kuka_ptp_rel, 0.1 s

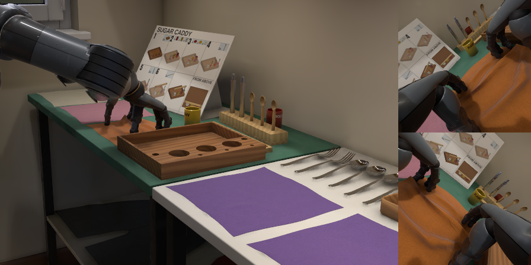R joints 52 60 -79 123 24 -64 82, 529 -89 815, 2 0 -100, 99 14 2, 77, tips 17 -9 123, 27 83 125, 6 87 124, -15 69 121. L joints 61 61 -89 124 24 -63 90, 522 79 816, 2 -1 -100, -99 14 -2, 79, tips 17 7 123, 27 -85 125, 6 -92 125, -15 -69 121. Torso joints 599. Base. Camera -118 -1432 1264, 50 82 -29, 86 -51 2

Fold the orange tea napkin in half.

R: GRIP(59.3)
R: SET_thumb({thumb_x 0.5, thumb_y 12.5, thumb_z 1.8})
R: SET_index({index_x -0.5, index_y -5.9, index_z -0.5})
R: SET_ring({ring_x -0.9, ring_y 6.6, ring_z 0.0})
L: GRIP(76.0)
L: SET_ring({ring_x 0.2, ring_y 2.0, ring_z 0.0})
